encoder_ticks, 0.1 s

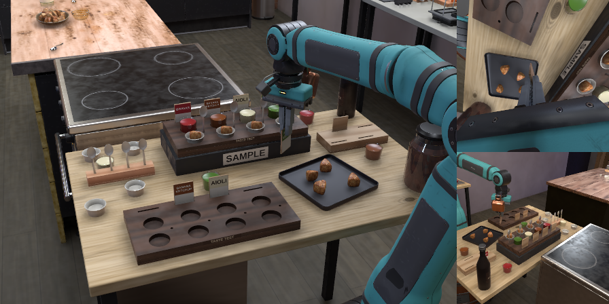R joints -3 -21 118 0 84 61, 438 18 961, -2 -1 -100, 85 52 -2, 3. Camera -599 651 1587, 79 -36 -50, -42 -91 0
2014,1812,3394,2044,2999,2747,3

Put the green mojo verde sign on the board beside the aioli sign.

1970,1805,3401,2048,3000,2921,5
